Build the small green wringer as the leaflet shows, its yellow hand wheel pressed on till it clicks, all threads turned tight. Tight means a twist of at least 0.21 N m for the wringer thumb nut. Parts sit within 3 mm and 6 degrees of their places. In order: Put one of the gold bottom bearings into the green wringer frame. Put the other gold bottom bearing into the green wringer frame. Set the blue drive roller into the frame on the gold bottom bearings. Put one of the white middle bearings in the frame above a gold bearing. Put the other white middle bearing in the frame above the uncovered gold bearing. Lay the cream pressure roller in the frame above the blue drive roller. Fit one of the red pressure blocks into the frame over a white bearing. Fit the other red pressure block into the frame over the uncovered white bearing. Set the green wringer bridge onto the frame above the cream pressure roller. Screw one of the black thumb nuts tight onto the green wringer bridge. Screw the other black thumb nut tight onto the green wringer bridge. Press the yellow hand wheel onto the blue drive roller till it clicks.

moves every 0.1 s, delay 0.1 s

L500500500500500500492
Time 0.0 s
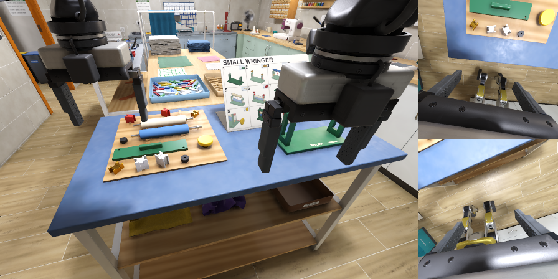C536 R534548299500600500599500515110e604505288 L454547326500600500599500515110e404504275 E493536

L499498500499495500500
L498494500497488499480
L494496501494478498500
L489503502492469497489
L485512503491463496500
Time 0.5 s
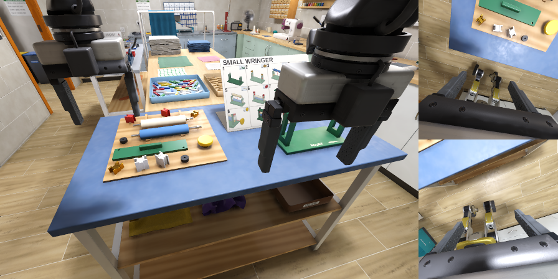C536 R534548299500600500599500515110e604505288 L452546327503600494593500538079e404503276 E493536

L483518505491461494491e488509496
L482522506492460492500e484512493
L482526507493460492491e480515490
L481529509495461491500e478518488
L481530510496461490492e476519484
